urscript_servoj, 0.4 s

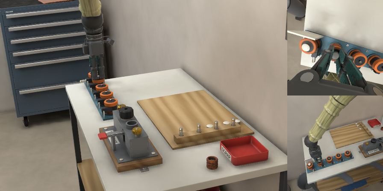R joints 113 -11 38 92 -53 -38 75, 662 195 77, -1 0 -100, -4 -100 0, 18. Torso joints 810. Camera 311 -1546 686, 28 88 -38, 95 -32 -6
servoj([1.9763, -0.1953, 0.6588, 1.6003, -0.9321, -0.6692, 1.3102])
rq_move(215)
set_torso([0.810])

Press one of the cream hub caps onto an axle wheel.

servoj([1.9737, -0.1974, 0.6554, 1.5987, -0.9336, -0.6660, 1.3113])
rq_move(255)
